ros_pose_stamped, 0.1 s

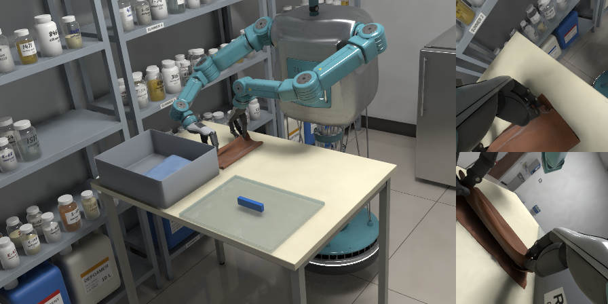R 525 -207 37, 16 33 -93, -4 94 33, 0, tips 16 45 122, 23 55 126, 4 53 124. L 339 -200 37, 8 34 -94, -1 94 34, 0, tips 16 -44 122, 25 -53 125, 5 -54 124. Base. Camera 1858 1116 953, -66 -61 -44, -63 76 -12
right_pose: {position: {x: 0.5253, y: -0.2069, z: 0.0369}, orientation: {x: -0.007, y: 0.982, z: 0.167, w: 0.083}}
right_gripper: {position: 0.0000}
right_thumb: {thumb_x: 0.0158, thumb_y: 0.0450, thumb_z: 0.1223}
right_index: {index_x: 0.0231, index_y: 0.0545, index_z: 0.1256}
right_middle: {middle_x: 0.0043, middle_y: 0.0533, middle_z: 0.1244}
left_pose: {position: {x: 0.3394, y: -0.1995, z: 0.0367}, orientation: {x: 0.001, y: 0.985, z: 0.171, w: 0.040}}
left_gripper: {position: 0.0000}
left_thumb: {thumb_x: 0.0155, thumb_y: -0.0436, thumb_z: 0.1223}
left_index: {index_x: 0.0250, index_y: -0.0533, index_z: 0.1251}
left_middle: {middle_x: 0.0046, middle_y: -0.0544, middle_z: 0.1241}
base: {forward: 0.0000, left: 0.0000, turn_left: 0.000}

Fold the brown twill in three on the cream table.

right_pose: {position: {x: 0.5251, y: -0.2096, z: 0.0300}, orientation: {x: -0.008, y: 0.982, z: 0.170, w: 0.084}}
right_thumb: {thumb_x: 0.0186, thumb_y: 0.0674, thumb_z: 0.1110}
right_index: {index_x: 0.0195, index_y: 0.0355, index_z: 0.1162}
right_middle: {middle_x: 0.0048, middle_y: 0.0449, middle_z: 0.1199}
left_pose: {position: {x: 0.3393, y: -0.2021, z: 0.0309}, orientation: {x: 0.000, y: 0.983, z: 0.180, w: 0.043}}
left_thumb: {thumb_x: 0.0184, thumb_y: -0.0653, thumb_z: 0.1115}
left_index: {index_x: 0.0192, index_y: -0.0353, index_z: 0.1163}
left_middle: {middle_x: 0.0049, middle_y: -0.0463, middle_z: 0.1200}
base: {forward: 0.0002, left: 0.0000, turn_left: 0.000}
